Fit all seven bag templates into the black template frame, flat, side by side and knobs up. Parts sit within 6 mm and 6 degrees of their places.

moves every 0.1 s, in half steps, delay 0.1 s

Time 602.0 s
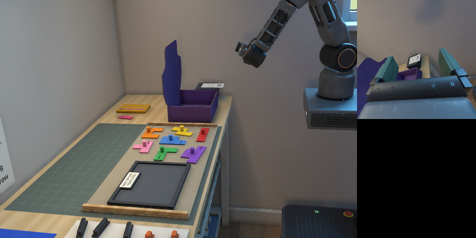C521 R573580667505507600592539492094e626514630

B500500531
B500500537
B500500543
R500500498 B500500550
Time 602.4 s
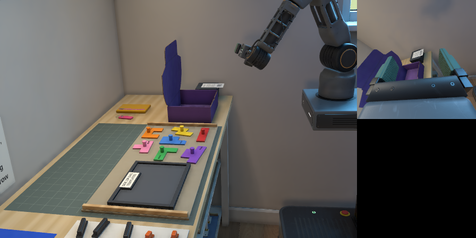C521 R570580655495507600592539502094e627514624

B500500556
B500500561
B500500566
B500500570
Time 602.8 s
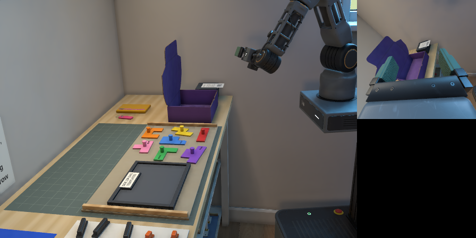C521 R568580636477507597590539519094e630514616

B500500575
B500500578
B500500579
B500500582
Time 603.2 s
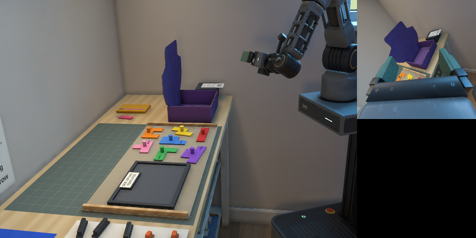C521 R571580611455507589583539539094e635514606

B500500583
B500500584
B500500582
B500500582
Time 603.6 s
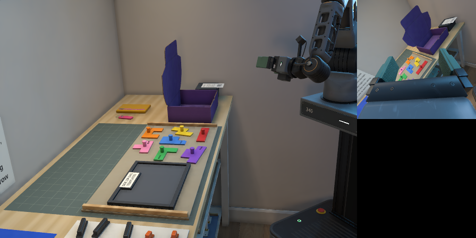C521 R580580586434507575571539559094e643514598

B500500582
B500500579
B500500576
B500500572
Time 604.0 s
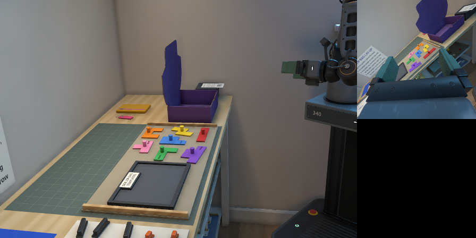C521 R594580565418507556554539574094e653514591

B500500569
B500500565
B500500560
B500500553
